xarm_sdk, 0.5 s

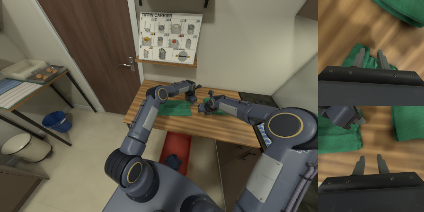R 608 -7 115, 38 19 -90, 45 -89 0, 31. L 729 90 43, 27 -22 -94, -63 -78 0, 32. Base. Head 29 49. Camera 43 38 719, 58 32 -75, 48 -88 0
right.set_servo_cartesian([607.8, -6.6, 115.5, -179.8, -25.3, 26.4])
right.set_gripper_position(236)
left.set_servo_cartesian([729.3, 89.8, 42.9, 179.8, -20.3, -38.9])
left.set_gripper_position(247)
base.move(0.0, 0.0, 0.0)
head.move(28.7, 48.7)

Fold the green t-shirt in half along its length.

right.set_servo_cartesian([604.0, -5.8, 110.0, -180.4, -27.9, 26.7])
left.set_servo_cartesian([732.2, 91.7, 52.7, 179.1, -19.9, -31.4])
base.move(0.1, 0.0, 0.0)
head.move(28.8, 48.7)
